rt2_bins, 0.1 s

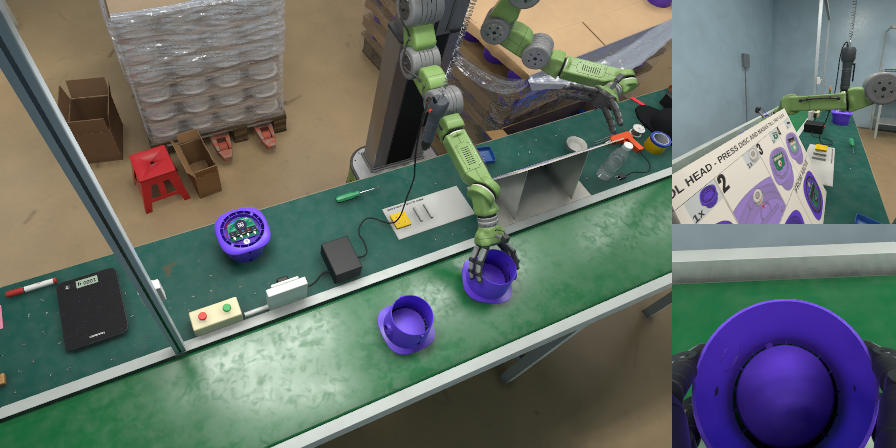R 798 -202 73, 70 0 -71, -1 -100 0, 116, tips 19 -65 148, 18 66 148, -18 69 147, -18 -67 148. L 481 261 306, 34 -94 7, -94 -34 0, 126, tips 18 100 127, 18 -103 129, -18 -103 129, -18 102 129. Base. Camera 1226 -1017 1400, -47 26 -84, 38 92 8

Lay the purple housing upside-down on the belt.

0 128 128 128 128 128 128 51 128 128 128 128 128 128 128 128 128 128 128 128 128 128 128 128 128 128 0 128 128 128 128 128 128 128 128 128 128 128 128 128 128 128
